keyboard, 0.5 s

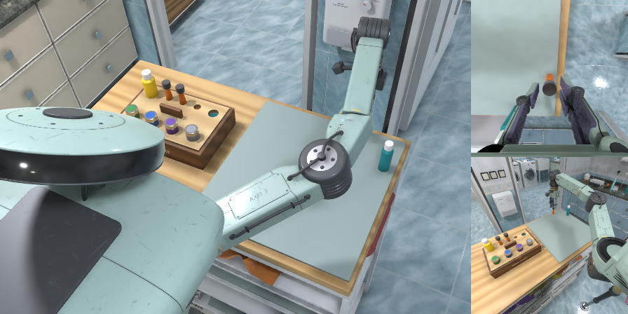R 261 907 926, 0 100 0, 46 0 89, 38. Base. Camera 997, -6 75 66, 100 8 0

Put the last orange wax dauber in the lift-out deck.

> f7 x38
